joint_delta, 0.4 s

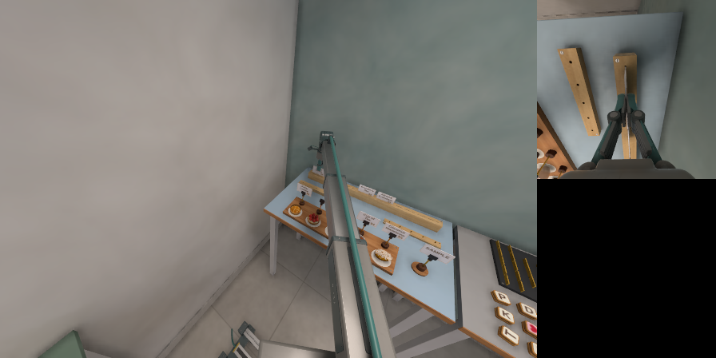R joints 2 93 281 281 0 -93 -61, 1070 -32 100, 0 0 -100, 86 -51 0, 0. Torso joints 652. Base. Camera 41 181 794, 78 10 -62, 13 -99 0

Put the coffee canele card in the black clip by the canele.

R506553484484500447494499 B500500500
